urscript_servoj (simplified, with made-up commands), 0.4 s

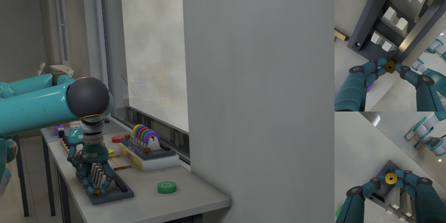R joints 123 71 -94 131 92 -73 -48, 398 -153 42, 0 -1 -100, -68 74 -1, 17, tips 0 -17 144, 12 17 146, -12 16 146. L joints 116 60 -83 127 -89 81 -54, 394 97 44, 1 1 -100, -84 -54 -1, 16, tips 0 18 144, 12 -15 146, -12 -15 146. Torso joints 345. Base. Camera 182 -1313 487, 36 91 -18, 92 -38 -6
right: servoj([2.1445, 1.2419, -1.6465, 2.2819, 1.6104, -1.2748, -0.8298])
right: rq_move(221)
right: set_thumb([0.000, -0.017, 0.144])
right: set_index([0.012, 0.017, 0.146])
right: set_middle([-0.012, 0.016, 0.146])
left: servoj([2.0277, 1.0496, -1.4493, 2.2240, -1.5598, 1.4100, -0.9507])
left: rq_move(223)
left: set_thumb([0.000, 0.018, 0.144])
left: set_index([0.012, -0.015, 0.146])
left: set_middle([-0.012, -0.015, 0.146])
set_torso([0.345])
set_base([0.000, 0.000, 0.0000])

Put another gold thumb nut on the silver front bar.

right: servoj([2.1688, 1.2434, -1.6596, 2.2821, 1.6255, -1.2715, -0.3744])
right: rq_move(213)
right: set_thumb([0.000, -0.020, 0.145])
right: set_index([0.012, 0.019, 0.146])
right: set_middle([-0.012, 0.019, 0.146])
left: servoj([2.0364, 1.0525, -1.4468, 2.2226, -1.5481, 1.4136, -1.4081])
left: rq_move(215)
left: set_thumb([0.000, 0.021, 0.145])
left: set_index([0.012, -0.017, 0.146])
left: set_middle([-0.012, -0.017, 0.146])
set_torso([0.342])
set_base([0.000, 0.000, 0.0001])
